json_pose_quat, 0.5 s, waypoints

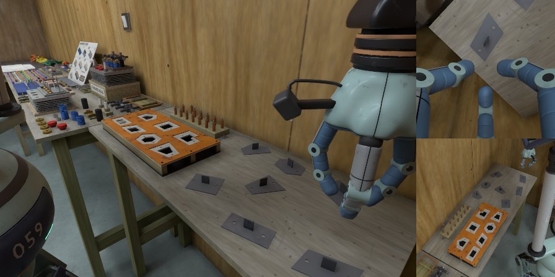R 516 -63 103, 1 0 -100, 51 86 0, 30, tips 0 -23 147, 20 11 147, -20 11 147. Base. Camera 343 -292 289, 2 91 -42, 100 -3 -2
{"arm": {"position": [0.516, -0.063, 0.103], "rotation": [0.002, 0.265, 0.964, 0.001], "gripper": 0.030, "thumb": [0.000, -0.023, 0.147], "index": [0.020, 0.011, 0.147], "middle": [-0.020, 0.011, 0.147]}, "base": [0.000, 0.000, 0.000]}

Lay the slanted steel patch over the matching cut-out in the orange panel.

{"arm": {"position": [0.519, -0.060, 0.013], "rotation": [0.001, 0.269, 0.963, 0.001], "thumb": [0.000, -0.022, 0.147]}, "base": [0.001, 0.000, 0.000]}
